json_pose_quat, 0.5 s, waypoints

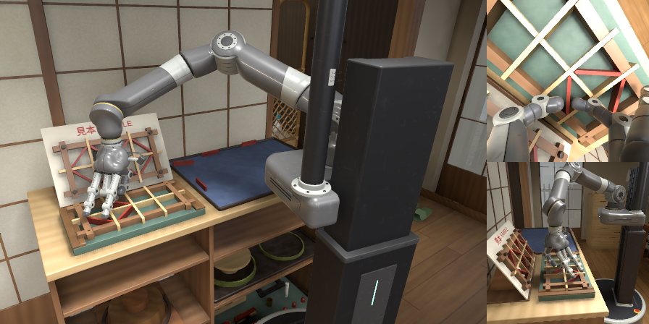R 397 564 864, -2 2 -100, -84 54 2, 13, tips 0 -19 157, 30 125 157, 0 17 161, -30 122 159. Base. Camera -650 575 1432, 84 -36 -41, -38 -93 3
{"arm": {"position": [0.397, 0.564, 0.864], "rotation": [0.004, 0.477, -0.879, -0.011], "gripper": 0.013, "thumb": [0.000, -0.019, 0.157], "index": [0.030, 0.125, 0.157], "middle": [0.000, 0.017, 0.161], "ring": [-0.030, 0.122, 0.159]}, "base": [0.000, 0.000, 0.000]}

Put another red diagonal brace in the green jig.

{"arm": {"position": [0.403, 0.373, 0.877], "rotation": [0.010, 0.532, -0.847, -0.016], "index": [0.030, 0.125, 0.156], "middle": [0.000, 0.017, 0.160], "ring": [-0.030, 0.126, 0.156]}}
